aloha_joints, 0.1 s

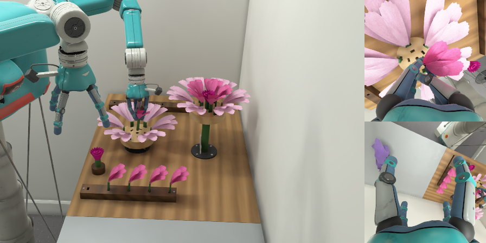R joints 105 44 -77 74 -71 100 143, 512 -152 447, 0 0 -100, 0 100 0, 126, tips 0 -73 123, 72 0 123, 0 72 123, -72 0 123. L joints 69 84 -95 122 78 -49 -171, 371 344 145, 12 -14 -98, 68 -71 19, 0, tips 0 -24 110, 10 0 129, 0 -28 132, -8 0 127. Torso joints 548. Base. Camera 1065 -817 946, -35 78 -52, 90 43 4
[1.200, 1.466, -1.653, 2.132, 1.365, -0.856, -2.981, 0.00, 0.000, -0.024, 0.110, 0.010, 0.000, 0.129, 0.000, -0.028, 0.132, -0.008, 0.000, 0.127, 1.841, 0.772, -1.337, 1.285, -1.235, 1.739, 2.498, 1.00, 0.000, -0.073, 0.123, 0.072, 0.000, 0.123, 0.000, 0.072, 0.123, -0.072, 0.000, 0.123, 0.548, 0.000, 0.000, 0.000]

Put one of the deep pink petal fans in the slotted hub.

[1.181, 1.447, -1.660, 2.119, 1.331, -0.846, -2.978, 0.00, 0.000, -0.024, 0.109, -0.001, 0.000, 0.124, 0.000, -0.021, 0.131, 0.002, 0.000, 0.122, 1.841, 0.772, -1.337, 1.283, -1.235, 1.739, 2.497, 1.00, 0.000, -0.073, 0.123, 0.072, 0.000, 0.123, 0.000, 0.072, 0.123, -0.072, 0.000, 0.123, 0.548, 0.000, 0.000, 0.000]
